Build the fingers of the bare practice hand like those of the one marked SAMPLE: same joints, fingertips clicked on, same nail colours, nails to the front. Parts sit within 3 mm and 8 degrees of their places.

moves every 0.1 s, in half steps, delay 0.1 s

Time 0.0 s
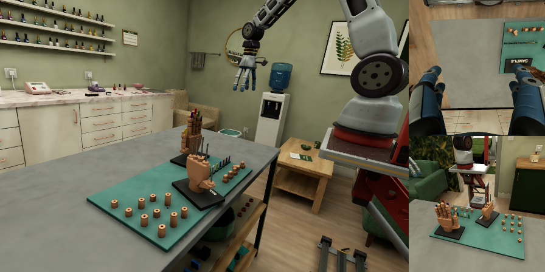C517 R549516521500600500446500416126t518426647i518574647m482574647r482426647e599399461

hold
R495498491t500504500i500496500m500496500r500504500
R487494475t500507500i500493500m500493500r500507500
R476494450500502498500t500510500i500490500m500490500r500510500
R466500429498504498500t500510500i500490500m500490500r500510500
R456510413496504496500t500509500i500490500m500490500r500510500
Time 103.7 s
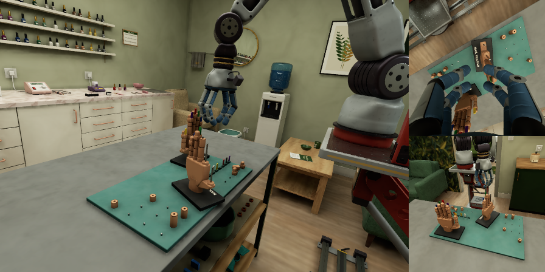C517 R513535416498600495411496455021t518482647i518519646m482519646r482482647e576401421

R540538554492538503500t500501500i500499500m500499500r500501500
R536542552492538503500i500499500m500500501
R536542548492538503500m500501501
R536540548492538503500
R536540548492538503500
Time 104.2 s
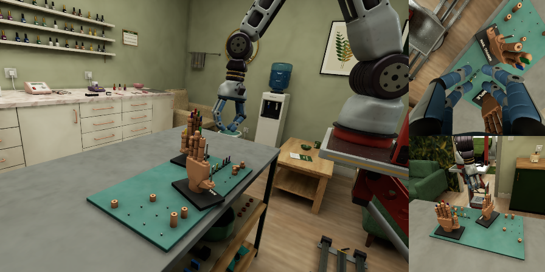C517 R522545429493599490401491487017t518484646i518516646m482517647r482484647e575402430

R534540550492538503500
R536540550492538503500
R536542550492538503500
R538544552494538503500
R538546554494538503500
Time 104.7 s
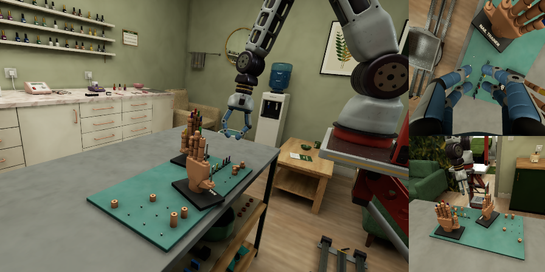C517 R530554440487598486402489518017t518484647i518516646m482517647r482483647e573405439

R540548554492534503500
R538552554492532503500
R540560554494528503500
R541566556496526502500
R536570548498518502500
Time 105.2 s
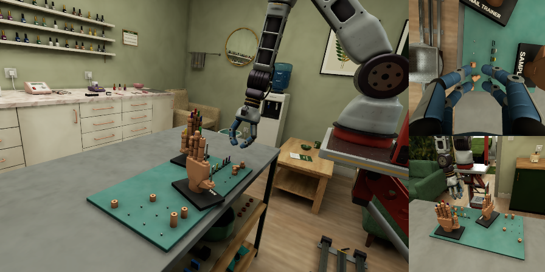C517 R541569456480597485413490548017t518484647i518516646m482517647r482483647e568416460

R526566537498510500500
R517554522500504500500
R507538511
R502522504
R500512502
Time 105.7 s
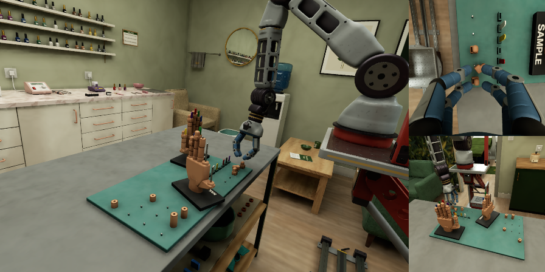C517 R546582463478596485417490554017t518484647i518516646m482517647r482483647e563428470

R500506500
hold
hold
hold
hold
R500518502
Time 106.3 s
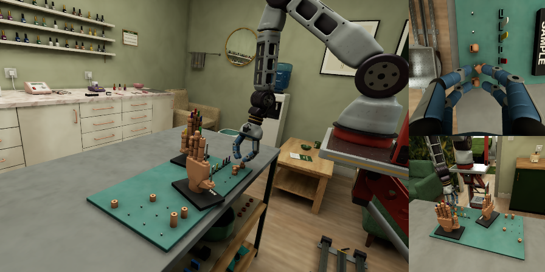C517 R546584463478596485417489554017t518484647i518516646m482517647r482483647e562428471

R500534504500498500500t500502500m500497500r500502500
R500534504t500505500i500496501m500494500r500505500
R500520500
Rt500505500i500495500m500494500r500505500
Rt500505500i500494499m500499499r500500499
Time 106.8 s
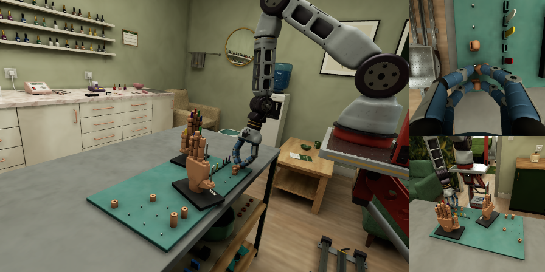C517 R546589463478596485416489553009t518488647i518513647m482514647r482486647e560434473

Rt500505500i500494500
Rt500505500i500495500
R500502500i500495500
R500498500t500502499i500497498m500495499r500504499
R500494500t500503498i500494497m500492498r500507498
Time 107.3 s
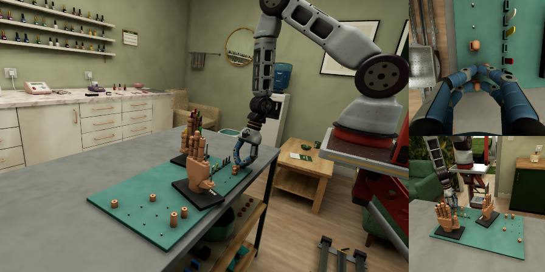C517 R546589463478596485416489553000t518494647i518508647m482514647r482485646e559434473

R500488500t500502498i500496497m500494498r500506498
R500482500i500496498
R493470491500496500500r500506498
R481456476500492500500
R469444457500482500500
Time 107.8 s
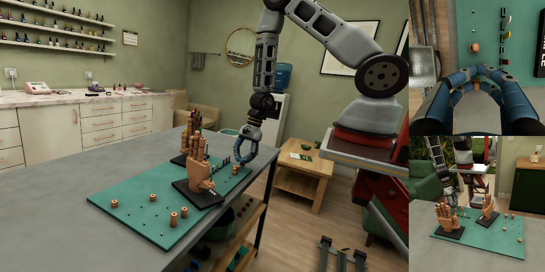C517 R545583461479596485415489551000t518494646i518507646m482512646r482485647e561428469

R459440444500472500500
R457440439500466500500
R457446441500462500500
R462450446498462500500
R464454450498462500500
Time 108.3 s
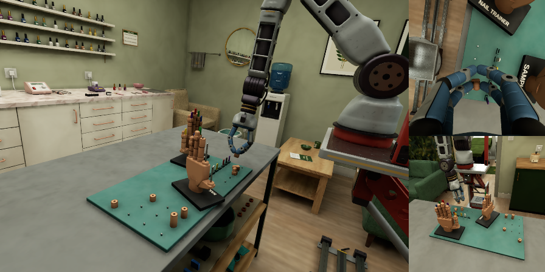C517 R534569446484597479404489525000t518494646i518507646m482512646r482485647e564416451

R468456453498462500500
R468460453500460500500
R468460453500460500500
R466458454500460500500
R469458455498462498500
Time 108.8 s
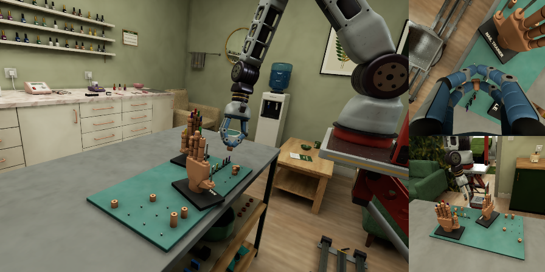C517 R527558434492597475401489491000t518494646i518507646m482512646r482485647e566410440

R469460455498462498500
R466458454500462500500
R464456452500462500500
R462452448500462500500
R457450445498460500500
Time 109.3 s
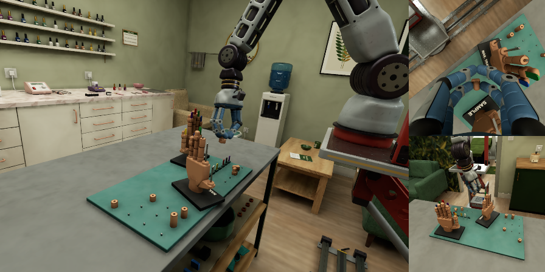C517 R518547422501597474409490459000t518494646i518507646m482512646r482485647e568407430

R457450443498464500500
R458454447498470500500
R465462456500480500500
R474472469500490500500
R484484480500496500500
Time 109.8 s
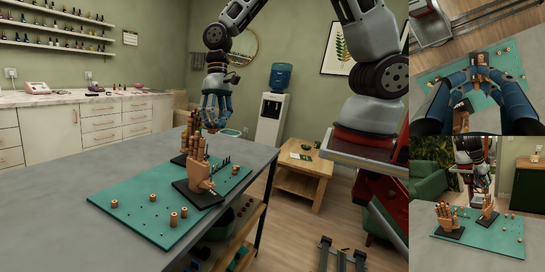C517 R509536410507597475421490440000t518494646i518507646m482512646r482485647e569406423

R490492487
R493498493
hold
hold
hold
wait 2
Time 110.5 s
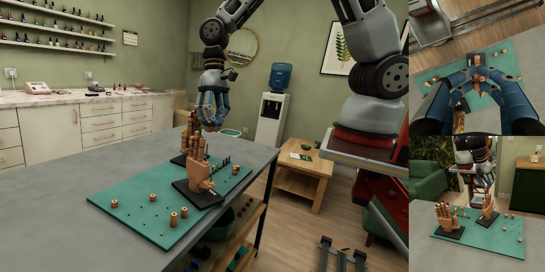C517 R508535408507597475421490439000t518494646i518507646m482512646r482485647e568406422

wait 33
R493502495502500498500
R487506489505500495500
R480510484511502489500
R478510482515502486500
R480508484511502491500
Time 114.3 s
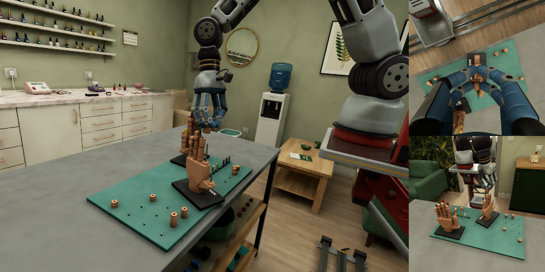C517 R505537405513597481420499440000t518494646i518507646m482512646r482485647e564409419

R489506491505500495500
R496506496
R498510500
R500510500
R500508500
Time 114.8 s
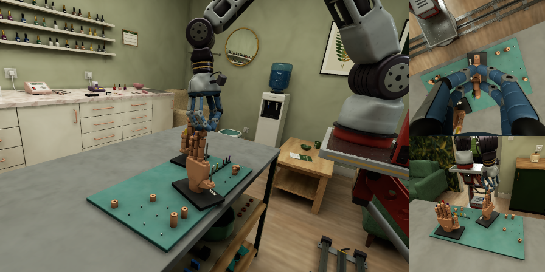C517 R503539404515597483420502440000t518494646i518507646m482512646r482485647e561412418

R500504500
hold
hold
hold
R498508498
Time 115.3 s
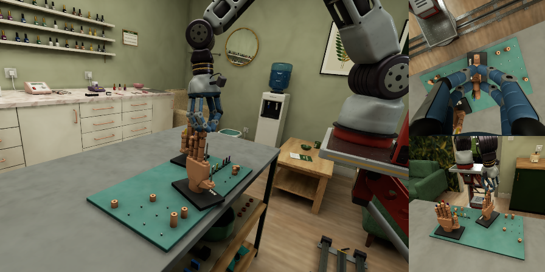C517 R503539404515597484420502440000t518494646i518507646m482512646r482485647e561412418

R495512495
R495514495
R495514495
R496518496
R498522496
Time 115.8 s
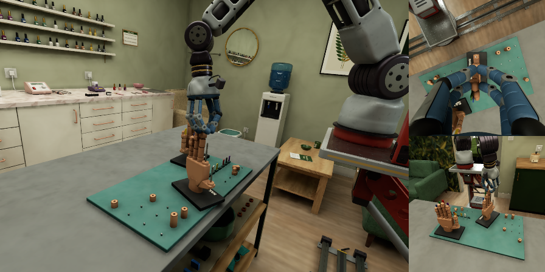C517 R503541404515598484420503440000t518494646i518507646m482509645r482482646e560413417

R498524496
R498524496
R497528494
R497532494
R498532496
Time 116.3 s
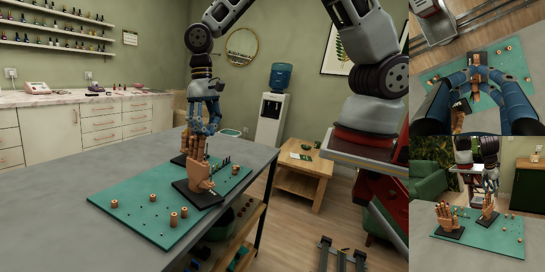C517 R503542404515598485420504440000t518494646i518507646m482510645r482482644e559414417

R498528496r500509501
R500516498
R502504500
R502498502
R502494502
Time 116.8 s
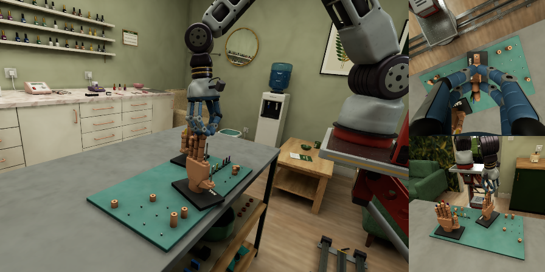C517 R503541404515598485420503440000t518494646i518507646m482512646r482484646e560413417

R502496502
hold
hold
hold
hold
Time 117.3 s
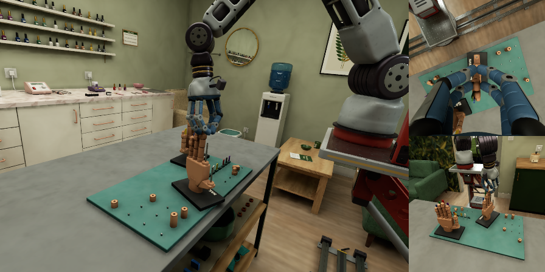C517 R503541404515597484420502440000t518494646i518507646m482513646r482485646e560413418

hold
R500496500
R500490500
R500484500t500500499i500499499m500496499r500505499
R500478500t500496500i500503500m500498499r500503499
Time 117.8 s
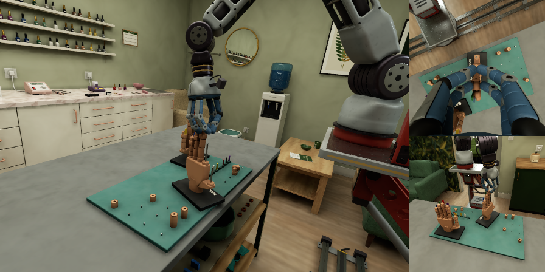C517 R503539404515597483420502440000t518494646i518507646m482512646r482486646e561412418

R500468502t500494500i500505500m500501500r500502500
R503462510500502500500t500495501i500505501m500502501
R514472533498512500500
R522492554498524500500
R528518565496534500500
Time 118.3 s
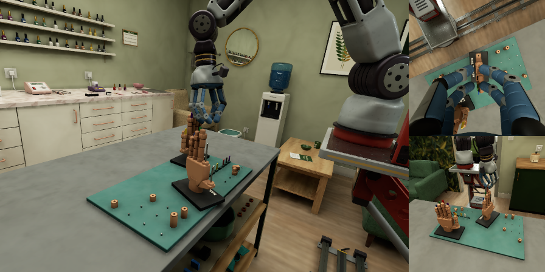C517 R506533410513597481416501446009t518488647i518512647m482513647r482488646e566407421

R527536563496538500500
R525546561496540500500
R523544556496540500500
R520540554496540500500
R520538552496538500500
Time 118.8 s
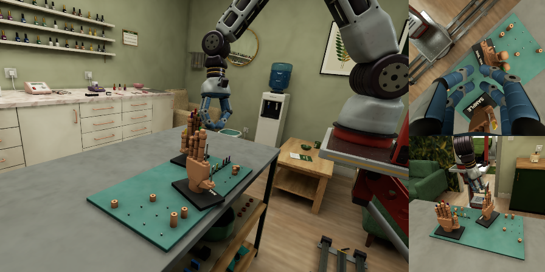C517 R511543425505596474402499478009t518488647i518512647m482513647r482488646e566408432

R520538550496538500500
R520540550496540500500
R520538550496540500500
R520538552496540500500
R520538554496540500500
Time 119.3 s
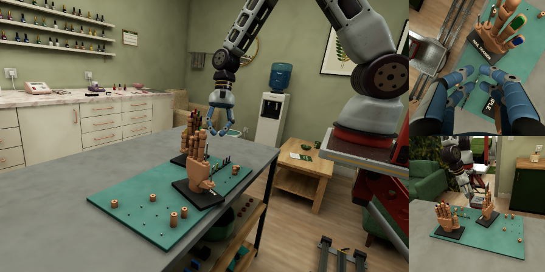C517 R516552438495595470401499513009t518488647i518512647m482513647r482488646e565411442

R521542556496540500500
R523544560496538500500
R525548563496538500500
R528558569498536500500
R530570569498532500500
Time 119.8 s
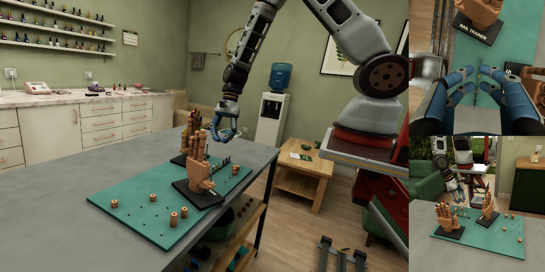C517 R521564454485594470411500545009t518488647i518512647m482513647r482488646e564418456

R522576554498522500500
R514572535
R508556517
R505538507
R500520502
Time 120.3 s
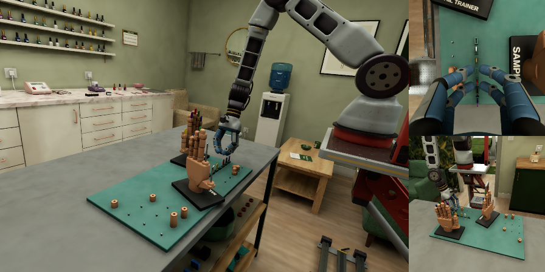C517 R525579462482594470415500553009t518488647i518512647m482513647r482488646e559429467

R498512500
hold
R500502498
hold
hold
hold
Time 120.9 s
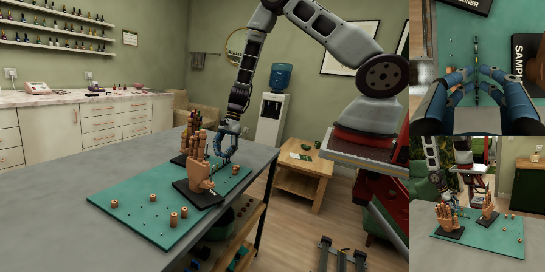C517 R525582462482594471415500553009t518488647i518512647m482513647r482488646e558432468

R500516500500502500500
R502530500502504498500t500502500i500498500m500498500r500501500
R502532500t500505500i500495500m500495500r500504500
R500518498t500505500m500495500
R498508500t500505500i500495500m500494500r500505500
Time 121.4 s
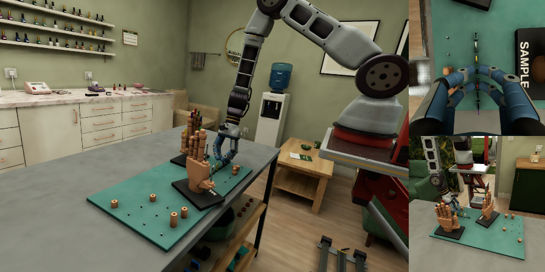C517 R525587462482594472416501555002t518492647i518509647m482509647r482490646e555436469

Rt500504500i500495500m500495500r500505500
Rt500501500i500498500m500499500r500501500
Rt500503498i500494497m500494497r500505497
Ri500495497r500505497
hold
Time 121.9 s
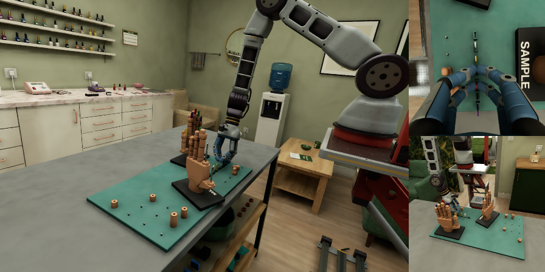C517 R525587462482594472416500555000t518493646i518506647m482507647r482492646e555436469

hold
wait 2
R500488500
R500474498
R497452490500496500500
R491438477500492500500
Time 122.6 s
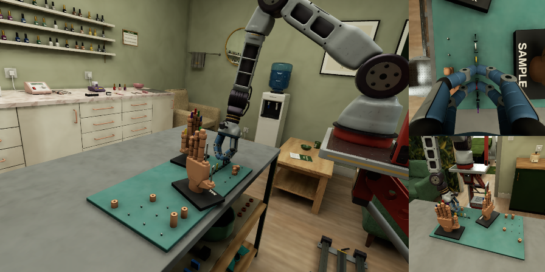C517 R525582462482594471416500554000t518494646i518506646m482507647r482492646e557432467

R483428458500482500500i500496498
R475428440500472500500t500502499
R472436435498464500500
R475444439498460500500
R478452446498460500500
